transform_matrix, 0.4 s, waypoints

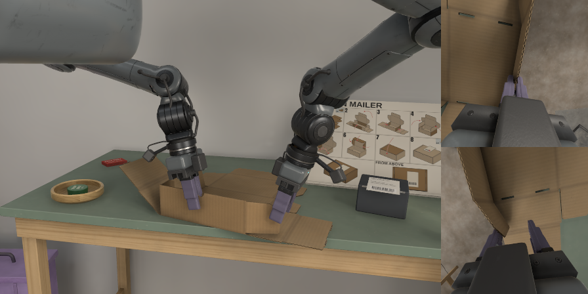R 482 -175 55, -2 26 -96, 100 7 0, 57. L 419 14 54, 3 -25 -97, -100 -9 0, 7. Base. Camera -244 -423 376, 85 48 -23, 49 -87 2
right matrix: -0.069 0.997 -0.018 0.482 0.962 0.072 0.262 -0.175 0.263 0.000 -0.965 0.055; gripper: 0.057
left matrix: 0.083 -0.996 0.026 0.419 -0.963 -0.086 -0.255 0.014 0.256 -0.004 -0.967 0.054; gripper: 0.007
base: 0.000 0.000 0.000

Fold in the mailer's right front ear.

right matrix: -0.070 0.997 -0.020 0.517 0.963 0.073 0.261 -0.122 0.262 -0.001 -0.965 0.056; gripper: 0.056
left matrix: 0.080 -0.997 0.019 0.418 -0.964 -0.082 -0.254 0.015 0.255 0.002 -0.967 0.053; gripper: 0.000
